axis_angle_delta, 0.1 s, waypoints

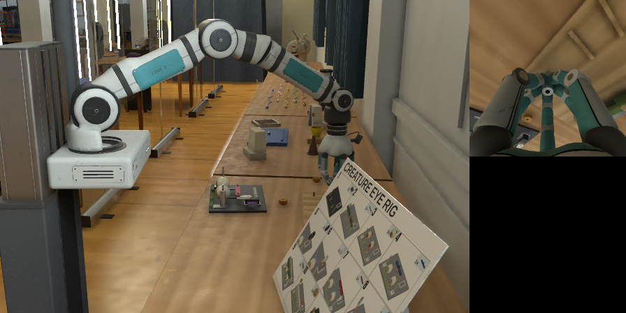R 718 196 56, 0 0 -100, -32 -95 0, 10, tips 0 -14 145, 13 -5 146, 8 10 145, -8 10 146, -12 -4 145. Base. Camera 401 -1312 551, 1 96 -26, 100 -1 0

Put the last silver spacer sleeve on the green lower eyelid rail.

position: -0.5 -0.2 2.8; rotation: 0.28 -0.96 0.00 6.3; gripper: 0.0; thumb: 0.0 0.9 -0.5; index: -1.6 0.7 -1.0; middle: -0.9 -1.2 -0.9; ring: 1.0 -1.3 -1.0; little: 1.4 0.4 -0.9
base: 0.0 0.0 0.0
